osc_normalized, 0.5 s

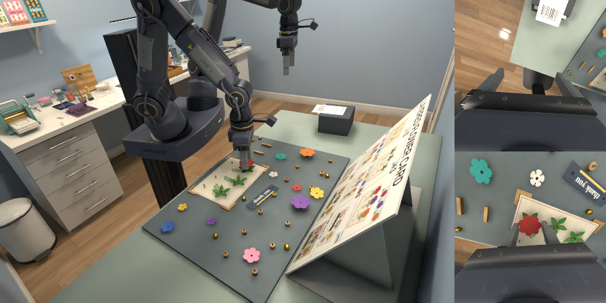R 405 -250 50, 0 0 -100, 16 -99 0, 49. L 469 162 228, 0 0 -100, 0 -100 0, 110. Base. Camera 653 -888 522, -37 76 -53, 92 36 -13

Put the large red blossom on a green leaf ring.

[0.002, -0.001, -0.080, 0.000, 0.000, 0.000, 0.17, 0.000, 0.000, 0.000, 0.000, 0.000, 0.000, -1.00, 0.000, 0.000, 0.000]
